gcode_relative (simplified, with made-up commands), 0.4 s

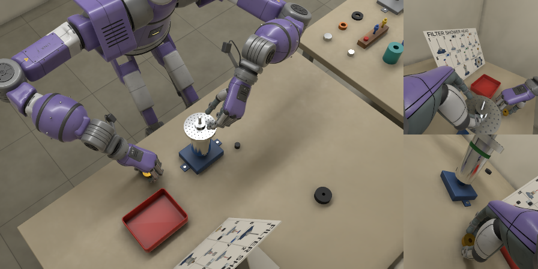R 451 -289 19, 0 0 -100, 71 70 0, 26, tips 14 27 124, 21 68 125, 4 68 125, -12 63 122. L 506 -96 198, -32 -56 -77, -87 50 0, 21, tips 15 -22 124, 15 -72 125, 6 -44 74, -10 -40 66. Base. Camera 1044 -469 1142, -45 29 -84, 57 82 -2

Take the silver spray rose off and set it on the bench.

T1 G91 G1 X0.0 Y-0.1 Z13.9 A0.0 B0.0 C0.0 S35.7
T1 M100 (thumb) -0.1 -4.5 -0.1
T1 M100 (index) 0.1 2.8 -0.2
T1 M100 (middle) 0.0 3.8 0.2
T1 M100 (ring) 0.0 7.7 0.0
T2 G91 G1 X-8.2 Y-14.7 Z-11.0 A0.0 B0.0 C0.0 S20.7
